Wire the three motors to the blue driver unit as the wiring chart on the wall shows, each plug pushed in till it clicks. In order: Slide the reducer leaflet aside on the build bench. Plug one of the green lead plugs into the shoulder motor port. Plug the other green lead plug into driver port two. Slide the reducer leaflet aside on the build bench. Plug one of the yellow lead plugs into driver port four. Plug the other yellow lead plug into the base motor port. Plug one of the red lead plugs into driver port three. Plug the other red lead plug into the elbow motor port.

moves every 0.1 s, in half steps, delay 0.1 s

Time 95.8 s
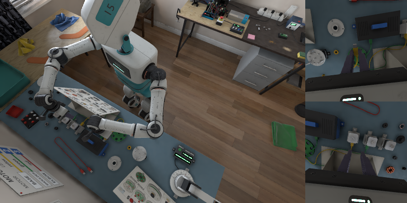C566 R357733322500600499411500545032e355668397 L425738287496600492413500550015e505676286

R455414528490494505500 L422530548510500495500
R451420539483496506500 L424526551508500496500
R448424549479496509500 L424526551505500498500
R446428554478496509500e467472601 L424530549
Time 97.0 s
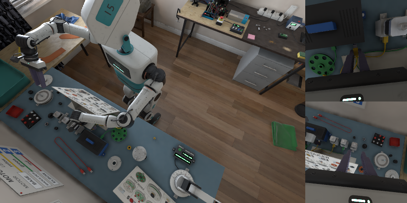C566 R324690359481586453407500537036e343659457 L390766310501600500413501550015e465689302

R463486587478500509500 L499532502
R468486574480500508500 L500524500
R476490553485500505500 L500514500
R486494533492500504500 L500506500
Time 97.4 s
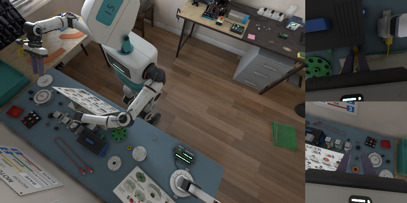C566 R317687377476576440407500538036e351667481 L390773310500600500413500550015e464692304

R494498515
hold
R498500499
hold
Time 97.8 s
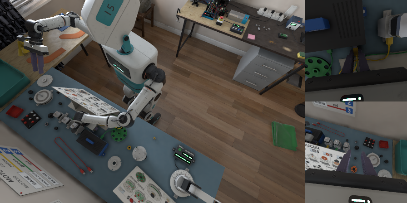C566 R316687380475575438407500537036e354669486 L390773310500600500413500550015e464693304

hold
hold
L499500497
L495500496
L494498493502500501500
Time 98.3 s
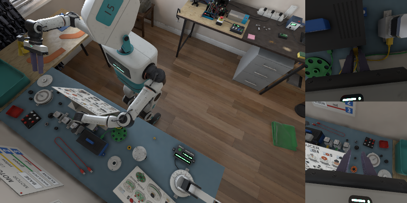C566 R316686380475575438407500538036e354669486 L390773310500600500413500550015e464693304

L495498492
L495500490
L495500492
L493500491
